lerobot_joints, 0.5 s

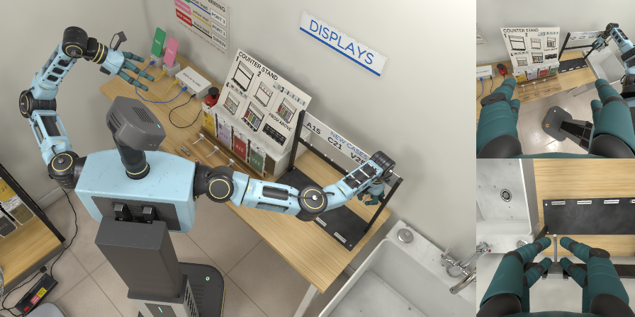R joints -42 76 48 52 75 -86 -97, 236 -764 277, -2 -5 -100, 64 76 -5, 12, tips 19 -14 131, 19 14 131, -19 14 131, -19 -14 131. L joints 95 41 -39 109 -69 90 -65, 383 52 687, 22 -71 -67, -85 -48 23, 112, tips 19 66 131, 19 -66 131, -19 -66 131, -19 66 131. Torso joints 923. Base. Camera -526 -339 1587, 56 5 -83, 10 -100 1
{"right_j1.pos": -41.7, "right_j2.pos": 76.1, "right_j3.pos": 48.2, "right_j4.pos": 52.1, "right_j5.pos": 75.5, "right_j6.pos": -86.4, "right_j7.pos": -97.3, "right_grip.pos": 11, "right_thumb_x.pos": 18.6, "right_thumb_y.pos": -14.1, "right_thumb_z.pos": 130.9, "right_index_x.pos": 18.6, "right_index_y.pos": 13.9, "right_index_z.pos": 130.9, "right_middle_x.pos": -18.6, "right_middle_y.pos": 14.0, "right_middle_z.pos": 130.9, "right_ring_x.pos": -18.6, "right_ring_y.pos": -13.9, "right_ring_z.pos": 131.1, "left_j1.pos": 94.8, "left_j2.pos": 40.7, "left_j3.pos": -39.2, "left_j4.pos": 109.5, "left_j5.pos": -68.7, "left_j6.pos": 90.4, "left_j7.pos": -64.9, "left_grip.pos": 100, "left_thumb_x.pos": 18.6, "left_thumb_y.pos": 66.1, "left_thumb_z.pos": 131.0, "left_index_x.pos": 18.6, "left_index_y.pos": -66.2, "left_index_z.pos": 131.0, "left_middle_x.pos": -18.6, "left_middle_y.pos": -66.2, "left_middle_z.pos": 131.0, "left_ring_x.pos": -18.6, "left_ring_y.pos": 66.1, "left_ring_z.pos": 131.0, "t1.pos": 923.2, "forward.pos": 0.0, "left.pos": 0.0, "turn_left.pos": 0.0}

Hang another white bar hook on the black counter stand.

{"right_j1.pos": -48.3, "right_j2.pos": 48.5, "right_j3.pos": 74.0, "right_j4.pos": 89.9, "right_j5.pos": 62.6, "right_j6.pos": -96.5, "right_j7.pos": -91.9, "right_grip.pos": 11, "right_thumb_x.pos": 18.6, "right_thumb_y.pos": -14.4, "right_thumb_z.pos": 131.0, "right_index_x.pos": 18.6, "right_index_y.pos": 13.8, "right_index_z.pos": 130.9, "right_middle_x.pos": -18.6, "right_middle_y.pos": 14.0, "right_middle_z.pos": 130.8, "right_ring_x.pos": -18.6, "right_ring_y.pos": -13.8, "right_ring_z.pos": 131.0, "left_j1.pos": 94.8, "left_j2.pos": 40.8, "left_j3.pos": -39.1, "left_j4.pos": 109.6, "left_j5.pos": -68.6, "left_j6.pos": 90.4, "left_j7.pos": -64.9, "left_grip.pos": 100, "left_thumb_x.pos": 18.6, "left_thumb_y.pos": 66.1, "left_thumb_z.pos": 131.0, "left_index_x.pos": 18.6, "left_index_y.pos": -66.2, "left_index_z.pos": 131.0, "left_middle_x.pos": -18.6, "left_middle_y.pos": -66.2, "left_middle_z.pos": 131.0, "left_ring_x.pos": -18.6, "left_ring_y.pos": 66.2, "left_ring_z.pos": 131.0, "t1.pos": 923.3, "forward.pos": -0.1, "left.pos": 0.0, "turn_left.pos": 0.0}
